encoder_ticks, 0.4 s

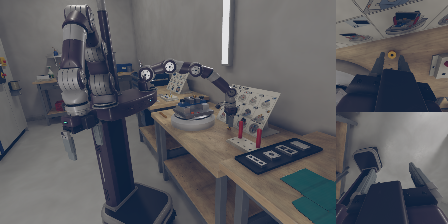R joints 54 13 26 103 0 38 -54, 269 -479 255, 0 0 -100, 0 -100 0, 94. L joints 25 76 13 43 0 48 3, 549 419 44, 0 0 -100, 48 -88 0, 40. Torso joints 731. Base. Camera 783 -824 537, -48 83 -30, 87 48 -6
2667,2198,2340,3219,2049,2482,1428,94,2336,2910,2194,2538,2051,2595,2084,40,731,0,0,2048

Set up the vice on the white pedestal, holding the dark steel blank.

2667,2198,2341,3220,2049,2482,1428,94,2333,2968,2180,2498,2043,2590,2087,40,731,0,0,2048
